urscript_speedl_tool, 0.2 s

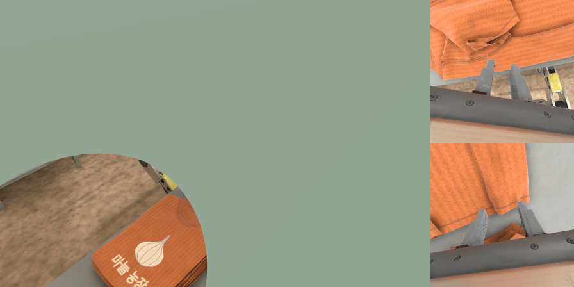R -13 693 682, 25 95 -21, 71 -33 -62, 50. L 152 597 1089, 1 100 0, -91 1 -41, 26. Base. Camera 750, -4 56 83, 100 8 0

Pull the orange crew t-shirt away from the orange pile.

speedl(in_tool([0.005, -0.034, -0.056, 0.63, -0.01, 0.00]), a=5) # right
rq_move(140) # right
speedl(in_tool([0.000, 0.000, 0.000, 0.00, 0.00, 0.00]), a=5) # left
rq_move(196) # left
set_base([0.000, 0.000, 0.00])
